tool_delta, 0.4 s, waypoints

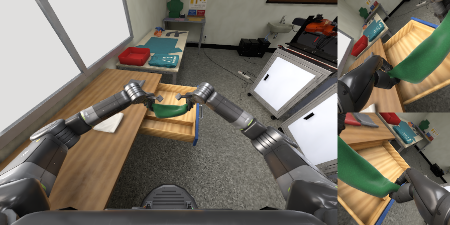R 118 500 476, 0 100 1, -12 -1 99, 1, tips 11 32 125, 18 47 124, 5 50 127, -13 48 122, -28 60 109. L -105 500 473, 0 100 1, -21 1 -98, 1, tips 17 -35 126, 24 -50 126, 5 -51 127, -13 -47 122, -27 -49 109. Base. Head 0 49. Camera 1446, 0 76 65, 100 0 0

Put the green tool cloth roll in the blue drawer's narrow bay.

R500500500500500500499t506528490i502488495m499491495r500500500l500500500 L500500500500500500499t500472489i496513494m500509496r500500501l500499500 B501502491
